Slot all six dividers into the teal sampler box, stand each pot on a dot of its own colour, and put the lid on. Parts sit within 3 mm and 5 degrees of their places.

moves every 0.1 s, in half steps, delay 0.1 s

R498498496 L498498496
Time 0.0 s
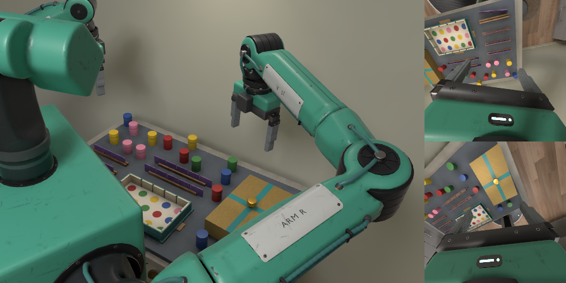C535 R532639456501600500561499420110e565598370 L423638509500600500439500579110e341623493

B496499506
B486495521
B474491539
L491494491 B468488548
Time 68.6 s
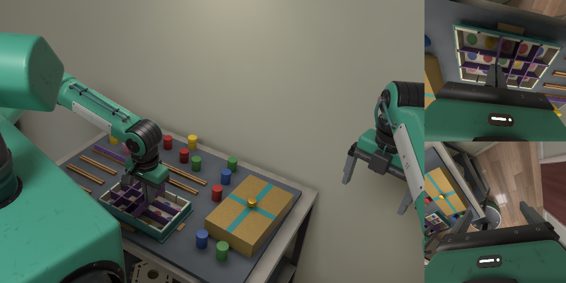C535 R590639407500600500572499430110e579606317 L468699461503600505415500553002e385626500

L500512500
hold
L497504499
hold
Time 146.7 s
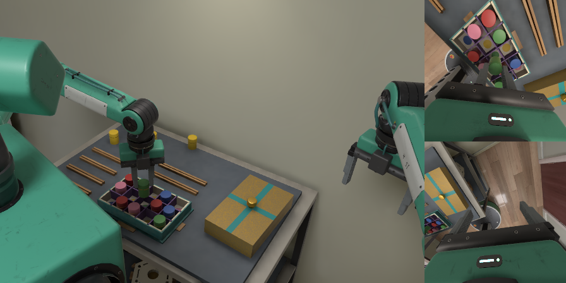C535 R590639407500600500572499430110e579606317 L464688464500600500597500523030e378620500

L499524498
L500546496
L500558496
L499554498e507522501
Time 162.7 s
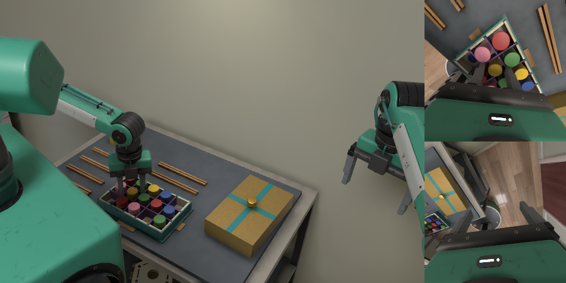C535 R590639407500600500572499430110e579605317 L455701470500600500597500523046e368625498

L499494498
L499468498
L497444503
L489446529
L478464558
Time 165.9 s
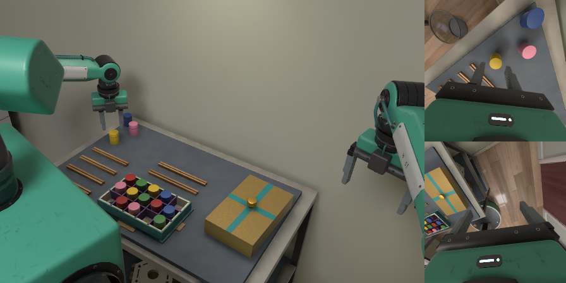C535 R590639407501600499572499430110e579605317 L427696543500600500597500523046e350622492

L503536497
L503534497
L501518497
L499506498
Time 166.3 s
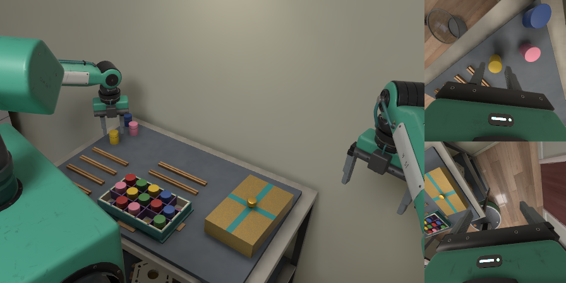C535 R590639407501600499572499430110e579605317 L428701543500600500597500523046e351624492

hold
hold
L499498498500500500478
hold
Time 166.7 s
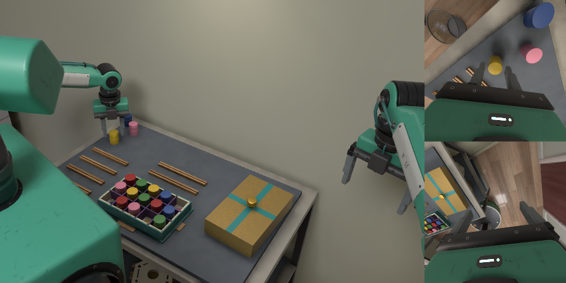C535 R590639407501600499572499430110e579605317 L428702543500600500597500523046e352624492

hold
hold
L499494498
L500476496
L501454493502500499490
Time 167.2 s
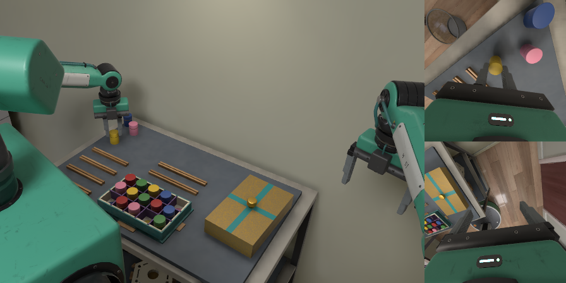C535 R590639407501600499572499430110e579605317 L428702543500600500597500523030e352624492

L507432481e493480499
L515424465e496478495
L527434437e497484499
L534456414498500501500e497492499
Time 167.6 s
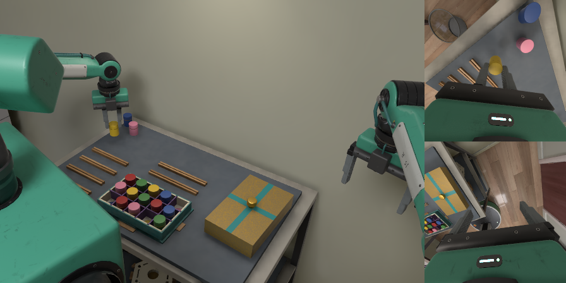C535 R589639407501600500572499430110e579605317 L429691540501600501597499523030e349620491

L540476403e503494501
L540492399e511496504
L541498396e519498507
L542498398e519498509
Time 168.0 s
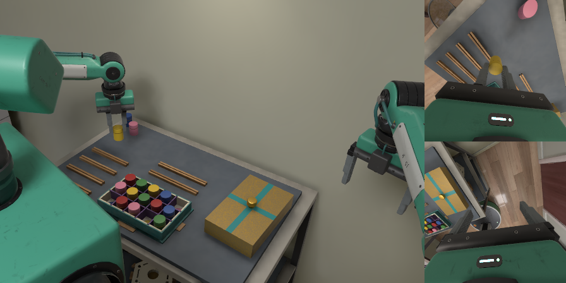C535 R590639407501600499572499430110e579605317 L437685521500600501597500523030e348619491

L542498398e525498511
L542498398e537498514
L541498396e540498515
L540498399
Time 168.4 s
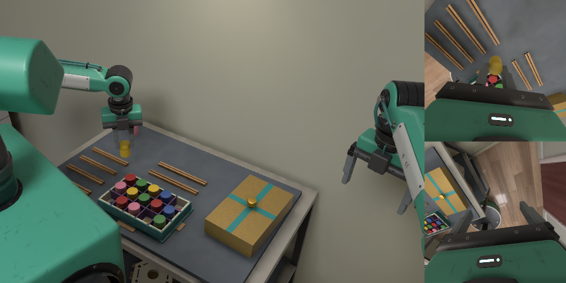C535 R590639407501600499572499430110e579605317 L446685500500600501597500523030e353619493

L540498399
L542498398
L542498398
L540498399e582492516
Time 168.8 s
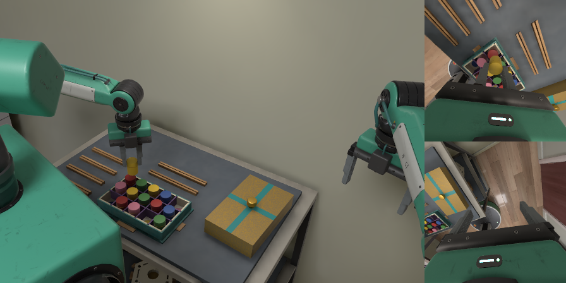C535 R590639407500600500572499430110e579606317 L456685477500600501597500523030e367619497

L540498399
L539500401
L531506413
L525508434
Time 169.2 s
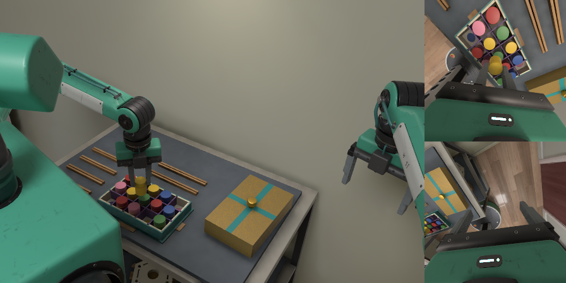C535 R590639407501600500572499430110e579605317 L463685459500600501597499523030e380618500

L516512458
L507512477
hold
hold
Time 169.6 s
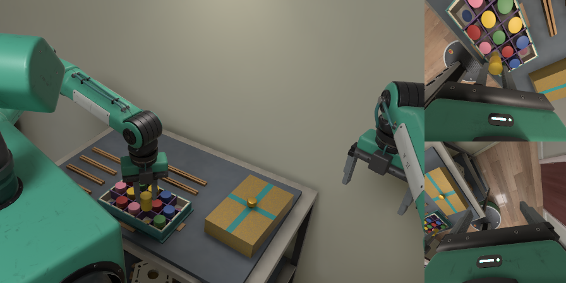C535 R590639407500600500572499430110e579605317 L467687449500600501597499523030e390619500

hold
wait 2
L498500501
hold
hold
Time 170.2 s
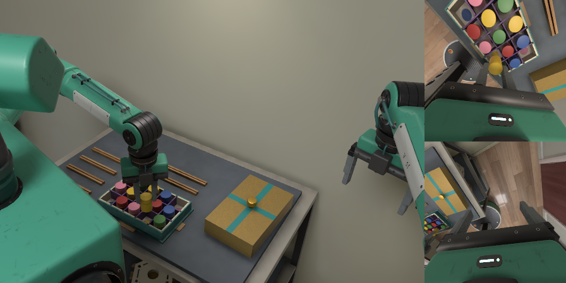C535 R590639407500600500572499430110e579605317 L467688449501600501597499523030e390620500

hold
L498522496
L498546495e513518499
L498560496
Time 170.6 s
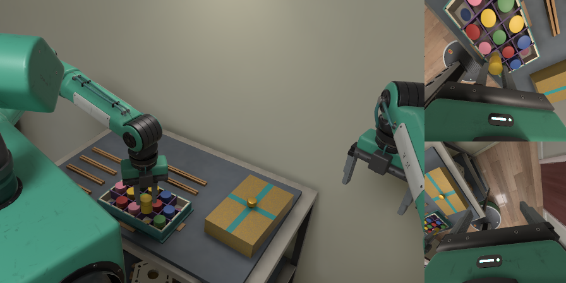C535 R590639407500600500572499430110e579605317 L467691449500600501597499523030e390621500

L499554498500500500500
L497538499
L497520499500500500516
hold
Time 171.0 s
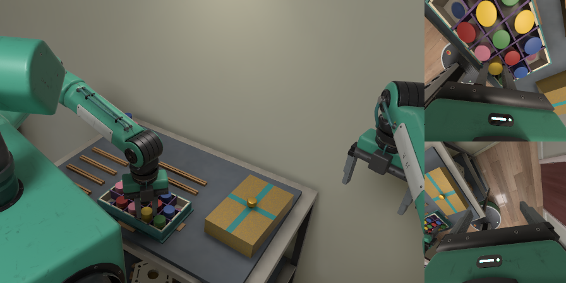C535 R590639407500600500572499430110e579605317 L467701449500600500597500523030e392625500

L499500498
hold
L497494499
L497470499
L498444505
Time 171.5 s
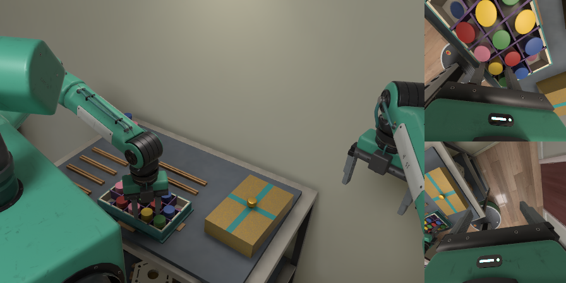C535 R590639407500600500572499430110e579605317 L467701449500600500597500523046e392626500

L491446535500498500500
L483464569500494500500
L476482597500492500500
L473492606500490500500e427490494
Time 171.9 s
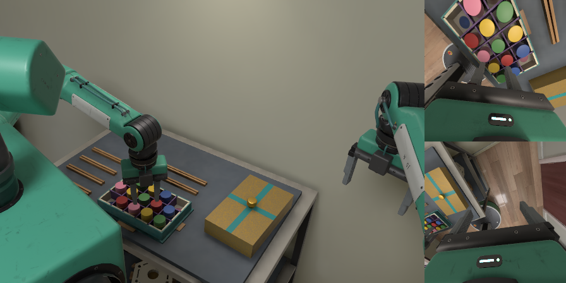C535 R590639407500600500572499430110e579605317 L466692456500600500597500525046e385621500

L473496611500490500500e435490492
L473498611500490500500
L473498611502490499500
L472500609502490499500
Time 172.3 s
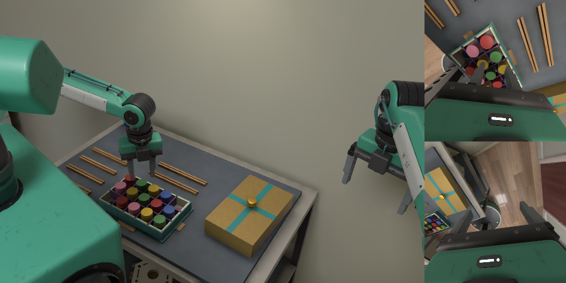C535 R590639407500600500572499430110e579605317 L460691479500600500595500532046e370620498

L474500608503490501500
L474500608503490501500
L475498610502490499500e487496495
L473498611500490500500
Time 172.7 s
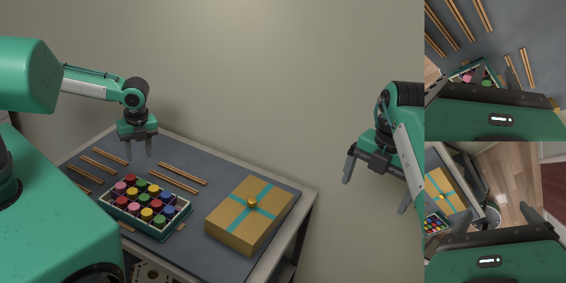C535 R590639407500600500572499430110e579605317 L454691504500600500592500539046e362620496

L472496609500490500500
L474498608502488499500
L474498608503488501500
L474498608503490501500e525502506
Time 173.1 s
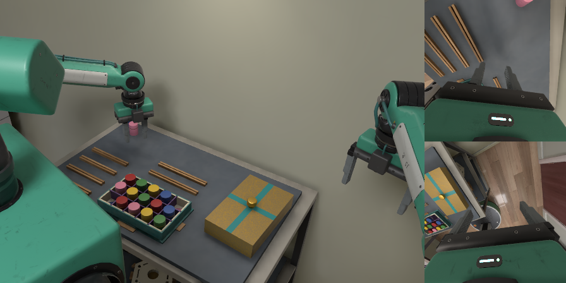C535 R590639407501600500572499430110e579605317 L449691525500600500589500546046e361621496

L474500608502490499500e529498507
L475502606502490499500
L479508589503492501500
L485514568503494501500
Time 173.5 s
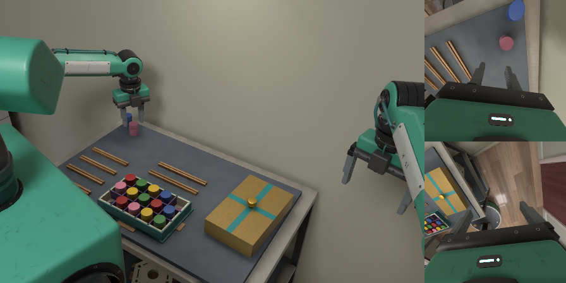C535 R590639407501600500572499430110e579605317 L443692550500600500585500553046e367621498

L491518539
L497516517502498499500
L499510503
hold
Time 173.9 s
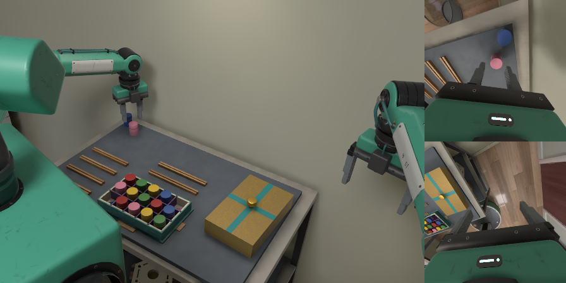C535 R590639407501600499572499430110e579605317 L441695558500600500584500555046e370623498

hold
hold
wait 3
L500496496
hold
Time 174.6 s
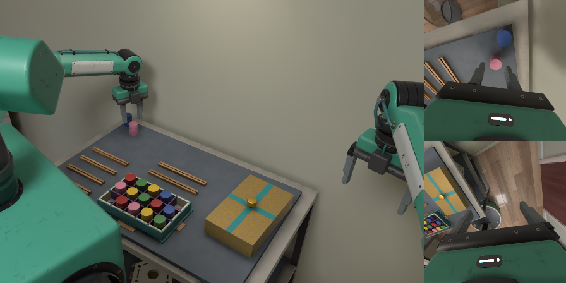C535 R590639407501600499572499430110e579605317 L442696558500600500584500555046e370623498

hold
hold
L501516497
L505534496
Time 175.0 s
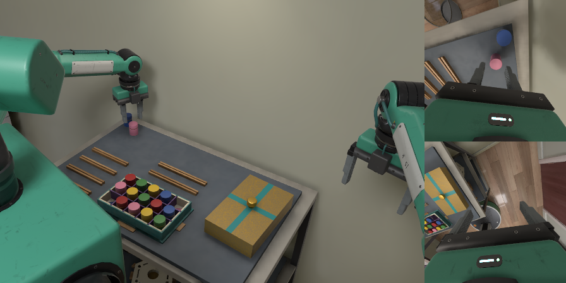C535 R590639407500600499572499430110e579605317 L442696558500600501584499555046e370623498

L505536496
L503520497
L499506498
hold
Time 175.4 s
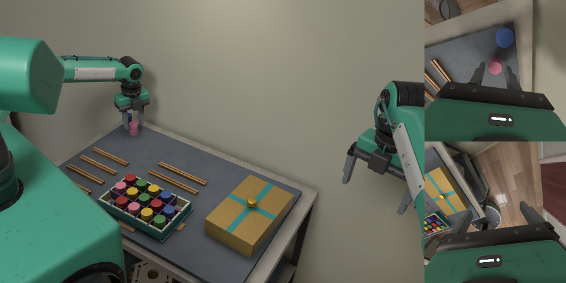C535 R590639407500600499572499430110e579605317 L442702557500600500584500555046e372626498

hold
L499498498500500500478
hold
hold
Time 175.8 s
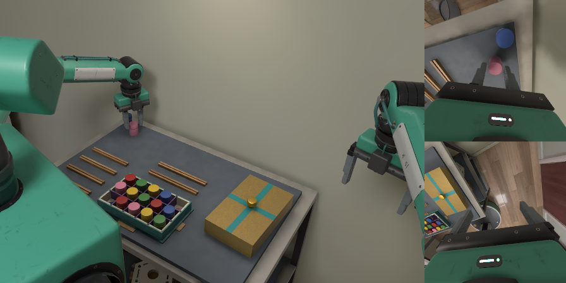C535 R590639407501600500572499430110e579605317 L442703558500600500584500555031e372626498

hold
L498494496
L500476496
L502454495500500500490e503478501
L509432481500502500500
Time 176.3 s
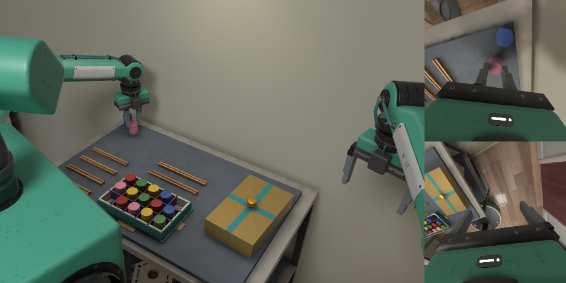C535 R590639407500600499572499430110e579605317 L442700557500600500584500555030e371626498

L516422462500506500500
L528434435500508500500
L537456413500510500500
L545480401498510501500e499488498
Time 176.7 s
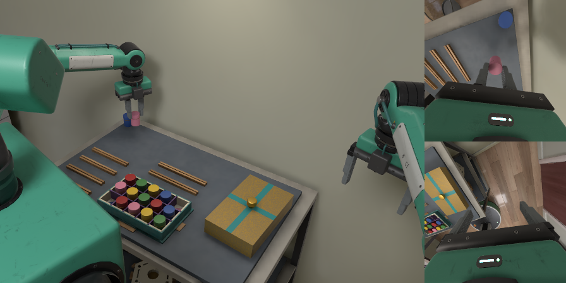C535 R590639407501600499572499430110e579605317 L448686545500600501586499550030e367619498

L548492397498510501500
L548498397498510501500
L547496395500510500500
L547498395499510498500
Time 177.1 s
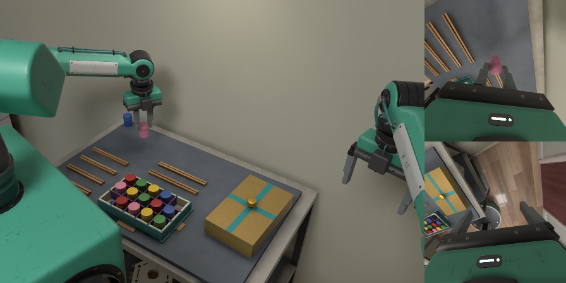C535 R590639407500600499572499430110e579606317 L458685525500600501590500544030e368618498

L547498395499512498500e531494506
L546498398498510501500
L546498398498510501500
L547500395498510501500
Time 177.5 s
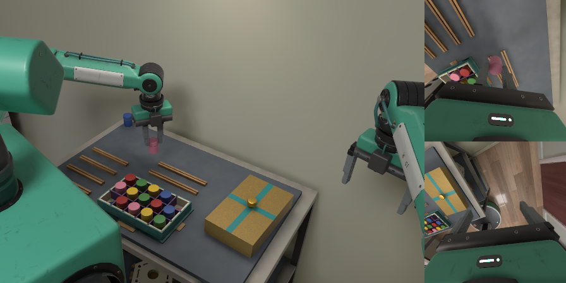C535 R590639407500600499572499430110e579606317 L468685504500600501593500537030e375617499

L547498395500510500500e555494506
L545498396500510500500
L546496398500510500500
L546498398497510499500
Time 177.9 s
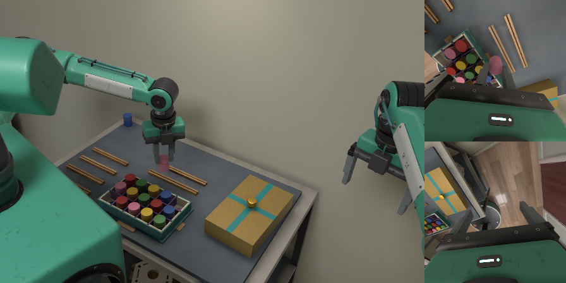C535 R590639407500600499572499430110e579606317 L477685485500600501595500531030e384617500

L545500401497510499500
L537506413500510500500e568498496
L529508432500508500500
L516510458
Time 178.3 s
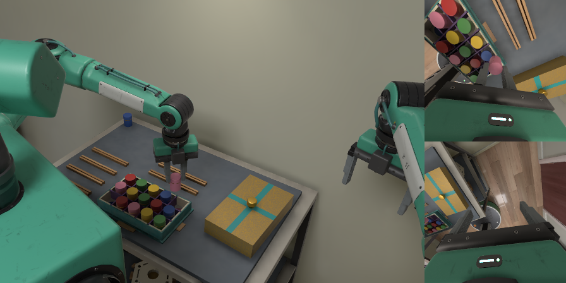C535 R590640407500600500572499430110e578607317 L486686465500600501597500524030e401617499

L508510479
L500508491
hold
hold
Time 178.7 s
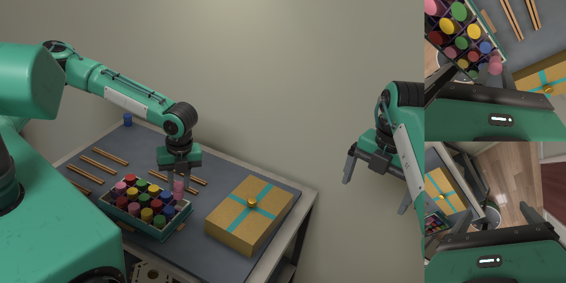C535 R590639407500600500572499430110e578606317 L488688462500600500597500523030e403618499

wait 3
L498500501
hold
hold
L498498501
hold
L497502499
L498522496
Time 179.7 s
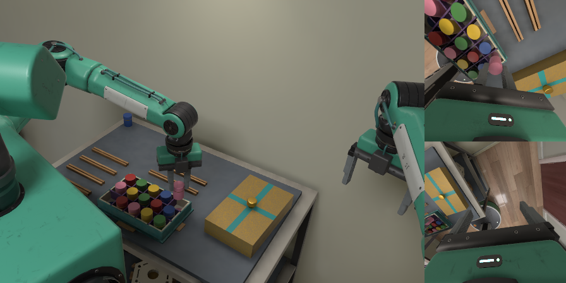C535 R590639407500600500572499430110e578606317 L488688462500600500597500523030e403618499

L498544495
L498556495
L498554496
L497538499
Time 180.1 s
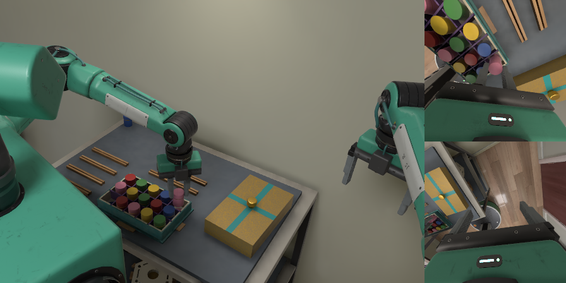C535 R590639407500600500572499430110e578606317 L488696461500600500597500523030e404622499

L497520499502502499516
hold
hold
hold
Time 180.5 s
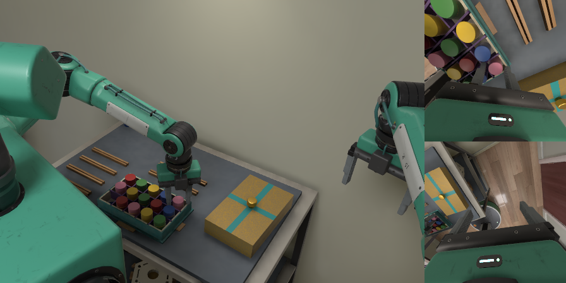C535 R590639407500600500572499430110e578606317 L488701461500600501597500523046e405625499

L498494501
L498470501
Re501504506 L497446503500498500500e492470501
L484444532500496500500e471468504
